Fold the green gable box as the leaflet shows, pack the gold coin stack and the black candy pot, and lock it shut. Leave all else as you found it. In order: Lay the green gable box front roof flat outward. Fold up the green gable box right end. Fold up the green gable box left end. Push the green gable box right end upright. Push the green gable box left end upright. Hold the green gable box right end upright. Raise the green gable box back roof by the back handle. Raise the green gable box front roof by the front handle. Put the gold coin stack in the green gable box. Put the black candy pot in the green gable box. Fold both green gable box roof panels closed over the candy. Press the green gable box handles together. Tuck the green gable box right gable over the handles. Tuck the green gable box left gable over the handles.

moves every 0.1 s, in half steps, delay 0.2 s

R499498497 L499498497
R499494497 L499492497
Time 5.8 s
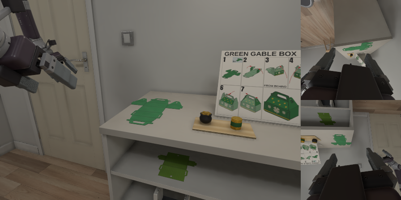C517 R443521347520563575402511516094e430416303 L397534462569570481550474583094e353428450

R499480497e500482500 L501478498e500480500
R498462499e502464501 L500462500e500464500
R501450498e497452501 L498452499e501454498
R499450497e493452501 L499450497e500452496
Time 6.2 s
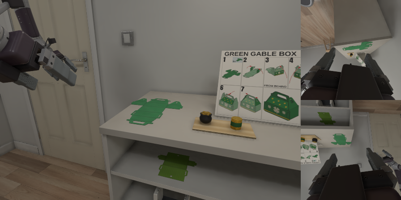C517 R443518347520563575402511516094e429414303 L397530462569570481550474583094e353426450

R499454497e497456501 L499452497e499454497
R498466499e507468499 L499464497e500464504
R500482500e512484498 Le501482507
R501494498
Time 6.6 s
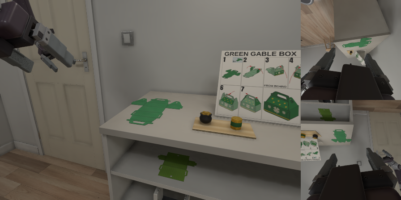C517 R443508347520563575402511516094e428404303 L397521462569570481550474583094e353416449

L501498498
hold
hold
hold
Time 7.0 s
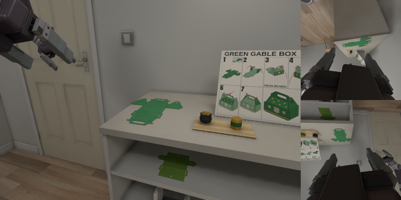C517 R443507347520563575402511516094e430402303 L397520462569570480550474583094e353414450

hold
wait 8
R504502495499498497466 L500502494499502504460
R525518482487482490500 L507524462492508520460
R544534466473466482500 L513546425487514538468
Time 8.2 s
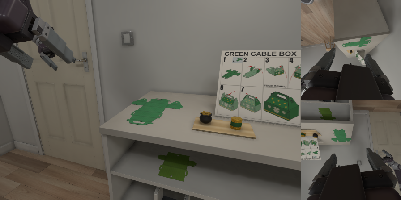C517 R443507347520563575402511516094e430402303 L397519462569570480550474583094e353414450

R542548454464456481500 L514554411489514549500
R528554447459452484500 L509554413495514554500
R514556439456452487500 L502554419507516557500
R505554435456454487500 L502552425519516555500
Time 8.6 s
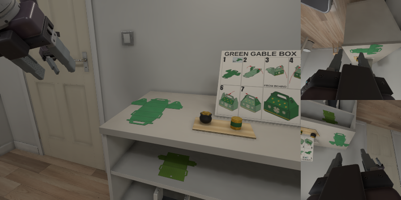C517 R449514341511573567403522492060e434403303 L399528449549582470560493580050e364414448

R503550432454452486500 L517546436536514545500
R503548428453450488500 L535540441547514532500
R506544427454450486500 L554528440548512510500
R509538430457450485500 L568516437542512491500
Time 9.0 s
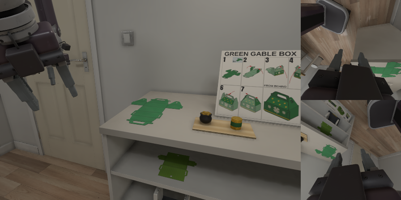C517 R452525328500590543415523452060e439406304 L402540433511597478567509573050e386416436

R508532438460448482500 L570510429534512479500
R509526445463446481500 L568506417524512473500e489522388
R513522458465446480500 L563498413513512468500
R518518473470446479500 L576496397502514462500
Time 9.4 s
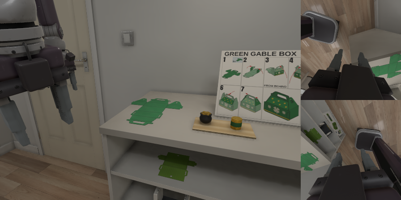C517 R455534314500599514442512419060e442409306 L415544421510599507573488567050e393420410

R519516486476444480500 L574494379495514459500
R516512498481442477500 L545490393489512468500
R511508511489448480500 L526490414486510477500
R503502519494458483500e460516508 L515492426485508483500
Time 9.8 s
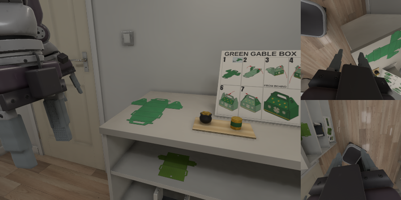C517 R459539307513599496480498402060e435414309 L428544403531594511574468560050e390423393

R503502525498462484500e483508504 L513492434486508486500e490504487
R503504540502456484500e495508507 L510494454489506489500e500502485
R498504559507448481500e510506508 L504498480
R485498580515442480500
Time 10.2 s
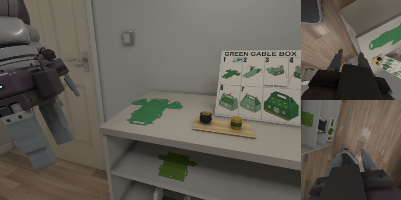C517 R461541310528596497514493401060e427419311 L432543386545589501573463558050e385425385

R471494594523440481500
R471494572520458487500
R485494533510482496500
Re545500501
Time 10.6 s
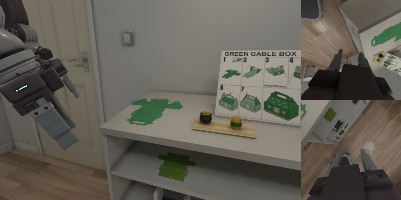C517 R459541326538590520551497414060e428420313 L433543383547588499572463558050e386425384

R498500499
hold
hold
hold
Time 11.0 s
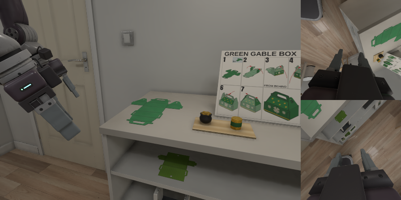C517 R457540330538589527558500418060e430420314 L433543383547588499572463558050e386425385

L497498501
R496496500 L497498503
L497498503
hold
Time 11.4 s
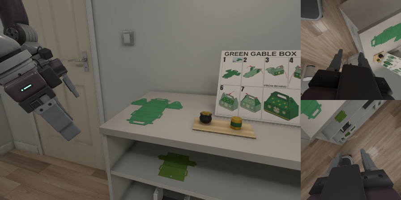C517 R457540330538589527558500418060e430420314 L433543383547588499572463558050e386425385

hold
hold
B502497503
B505490511
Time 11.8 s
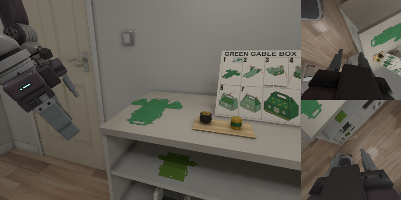C517 R457540330538589527558500418060e430420314 L433542383547588499572463558050e386425385

B510480521
B515471531
B521463540
B525455548
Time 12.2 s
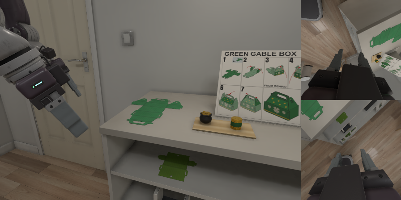C517 R462539332537588528561500421060e435420314 L435542384547588500570462561050e388425384

B529449556
B531445561
B533443563
B534441565
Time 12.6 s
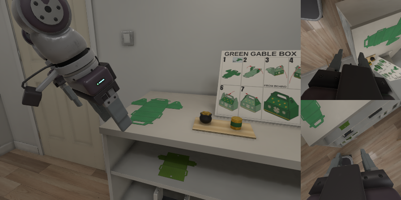C517 R483540338532589534572500431060e457420316 L449542386546588508560462571050e401425379

B534441565
B533442564
B531445560
B529449556
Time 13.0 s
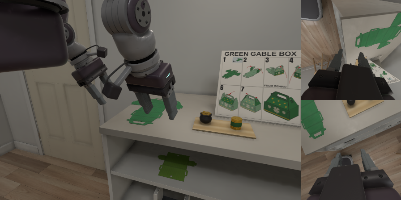C517 R508540351525589539584500446060e486420324 L466542391544588516545463581050e419425375

B525455549
Re522502511 B521462541
Re526502515 B516470532
B511479523
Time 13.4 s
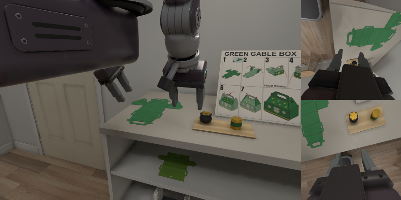C517 R527540365518589542592500460060e509420336 L478543398541588523532463587050e435425375

B506489512
hold
R494496498501500498500
hold
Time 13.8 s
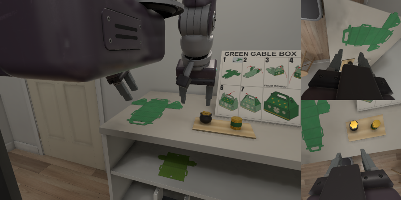C517 R533540371516589543594500465060e521420344 L483543401539588525527463589050e442425376

hold
R502500501
Re510498506
hold
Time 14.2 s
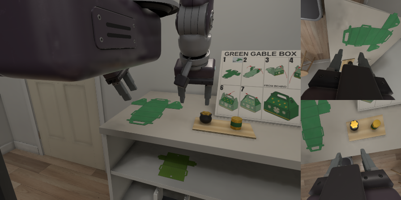C517 R532540371516588544594500465060e521420344 L482542401539588525527463589050e443425376

hold
L497522501493500512500
L499546504483500526500
L500556506480500533500e547536534
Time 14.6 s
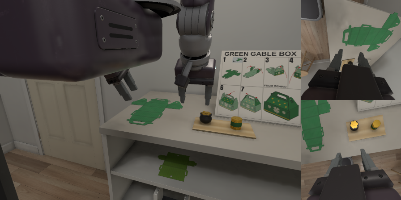C517 R532540371516588544594500465060e522420344 L482543401539589525527463589050e443425376

L500556506480500533500e555538539
L499554504481500531500e553544539
L497552503482500529500e547548534
L497540503484500524500
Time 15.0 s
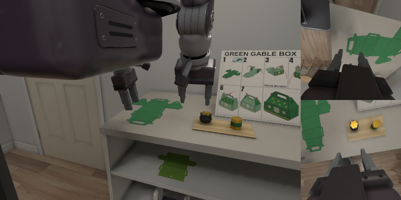C517 R532540371516588544594500465060e522420344 L483555402517598511534484593050e452432382

L497528501489500517500
L496514500494500509500
hold
hold
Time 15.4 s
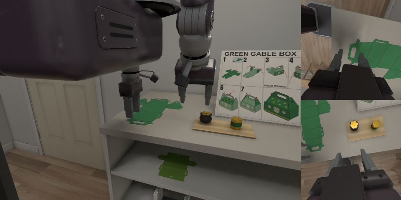C517 R532540371516588544594500465060e522420344 L482564403500600500535500594050e460441388

hold
hold
L510508496500500500467
L521520491500498500500
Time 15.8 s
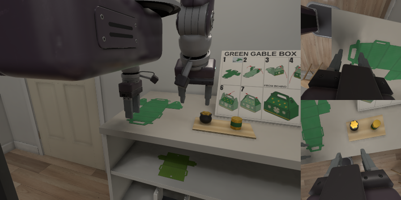C517 R532540371516588544594500465060e522420344 L482564403500600500535500594050e460442388

L519530490
L509532493500498500500
L503524497
L500514500
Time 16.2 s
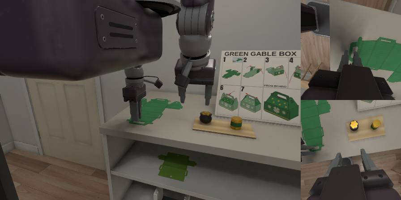C517 R532540371516588544594500465060e522420344 L486569402500600500534500594017e462446387

L498508499
L496508499
hold
hold
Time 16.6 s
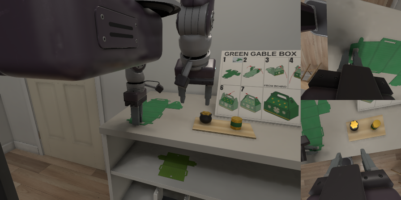C517 R532540371516588544594500465060e522420344 L486572402500600500534500594017e463450388

hold
L498500499500500500495
hold
L498500499500500500496
hold
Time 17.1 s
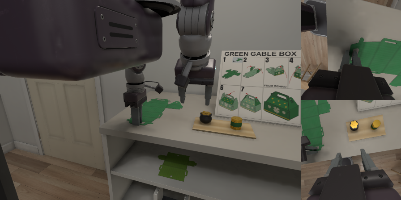C517 R532540371516588544594500465060e522420344 L486572402500600500534500594012e463451388

L498500499500500500497
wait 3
L498496499
L493492497500502500500
L467494497501514498500
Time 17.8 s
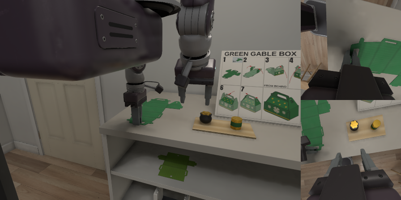C517 R532540371516588544594500465060e522420344 L486572402500600500534500594009e463451388

L436496498500528500500
L424498502500534500500
L425498504500534500500
L430498508500536500500
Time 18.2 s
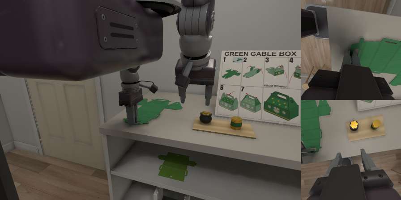C517 R533540371516588544594500465060e522420344 L480572402500600500543500590009e461448389

L433498512500536500500
L436500515502536501500
L439500518501536503500e462498524
L444500523499536502500e457500521
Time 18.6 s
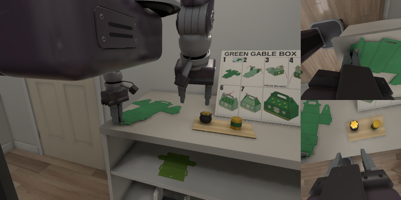C517 R532540371516588544594500465060e522420344 L465571403501600500565500576009e453446394

L448498527500534500500e455502521
L452498528500534500500e457500521
L455498531500536500500e462502524
Re502500501 L462498536500536500500e463502522
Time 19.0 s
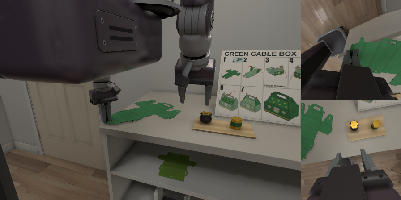C517 R532540371516588544594500465060e521420344 L453572408500600500583500556009e445446398

L465498538500536500500e466504521
L469500539500536500500
L475500542502536501500
L479498541502534501500
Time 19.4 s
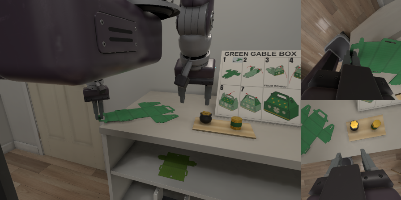C517 R532540371516588544594500465060e521420344 L444571415500600500595500532009e437446403

L485498543500534500500
L488498545500534500500
L492498546502536501500
L498498547502536501500
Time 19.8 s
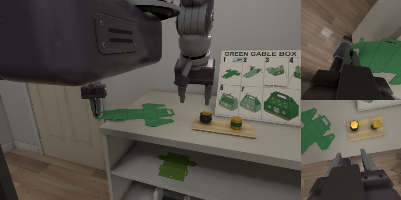C517 R532540371516588544594500465060e521420344 L440572424501600499600499507009e432447408

L503498546502534501500
L507498546500534500500
L510500545500532500500
L508500527502520501500
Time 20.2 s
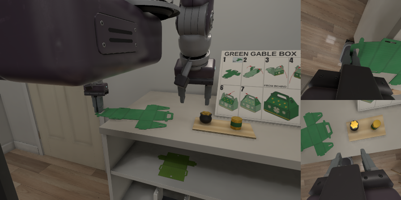C517 R532540371516588544594500465060e521420344 L439572435500600500598500480009e430449411

L503502508502508501500
hold
hold
hold
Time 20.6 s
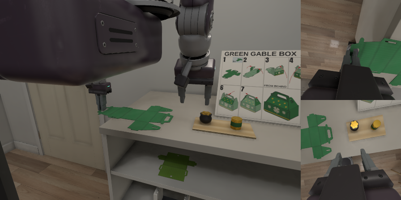C517 R532540371516588544594500465060e521420344 L441572441500600500594500465009e430451413

L498498499
R498498499500500500515 L498498499500500500508
hold
hold
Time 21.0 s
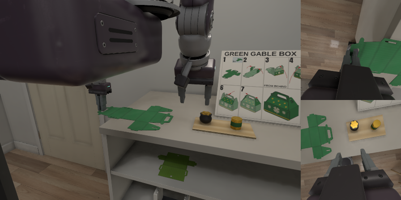C517 R532540371516588544594500465063e521420344 L441572441500600500594500465014e430452413

hold
L499496497
L499478497
L500460500503500499497
L501456503508510497500
L501464503515520495500
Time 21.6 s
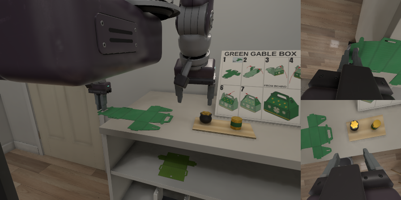C517 R532540371516589544594500465075e521420344 L441570441500600500594500465017e430450413

L508470501522526494500
L513472499523528492500
L521478496522528494500
R496500499 L526484495522526494500
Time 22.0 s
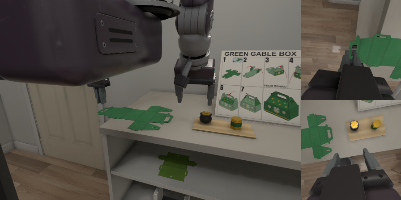C517 R532540371516589544594500465075e521420344 L442563442504599510589501454014e429442409

R478508506495500502500e495504528 L529488492524526494500
R456516513490500504500e483508553 L531488493524528494500e509498473
R446522517485500505500e466510558 L533492494524526494500e508504475
R444522516485500505500e455510547 L532494491521526496500e508506480
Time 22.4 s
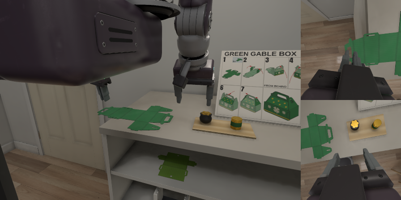C517 R530541372516589542594500465075e521420346 L447559441511596525578507437014e430438404

R442520515487500506500 L531492487513528494500
R442520515486500507500 L534494486504530495500
R444520516486498507500 L535496484496534494500
R446520517486498507500 L533498483491536494500
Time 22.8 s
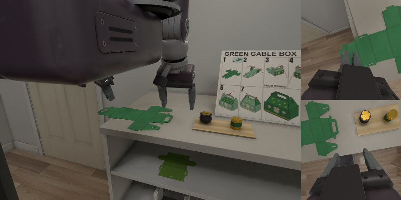C517 R519546375513594532594499465075e512422357 L454557439521591536564515425014e432439400

R446520517486500507500 L531498482491534494500
R444520516486500507500 L531498482492534493500
R445520514486500507500 L532498480490534492500
R444518516486500507500 L529498481491532490500
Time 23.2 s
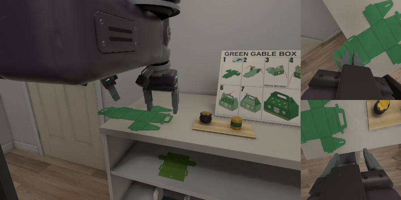C517 R508550379509597522594499465075e502425365 L461557436531591526544510411014e434438404

R444520516486500507500 L529498481491532490500
R444520516486500507500 L529500481492534488500
R446520517486500507500 L531500482494534489500
R448518516488498508500 L531502482494534487500
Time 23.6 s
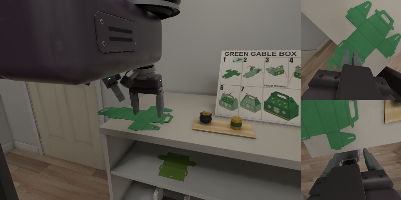C517 R496555382505599511594499465075e493429371 L468557433542590512521503402014e436438411

R458514513489498506500 L531504482495534485500
R470508511491500505500 L529506481495532485500
R484502507 L526508484498530484500
L526510484498530484500
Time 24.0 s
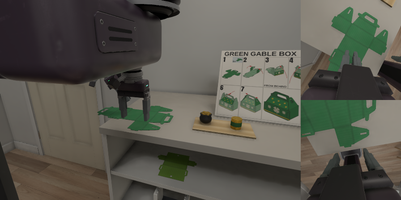C517 R485559385501600502594499465075e485433377 L475558429551586496495498400014e438441415

R500498500 L528512485499530482500
L526512484499528482500
L515506491500518489500
hold
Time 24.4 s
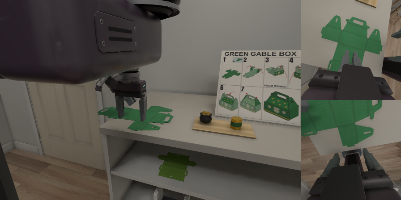C517 R483560386500600500594500465075e485434378 L481560426558580482473498404014e438448418

L499498497501500498500
hold
L501498498
hold
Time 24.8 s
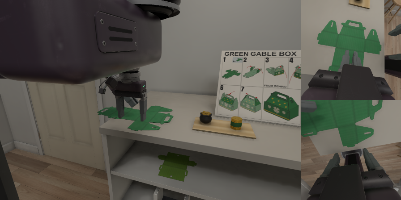C517 R483560386500600500594500465075e485434378 L483561425560577477465500406014e439451419

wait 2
R501500496 L501498498
L501498496
hold
R501498498
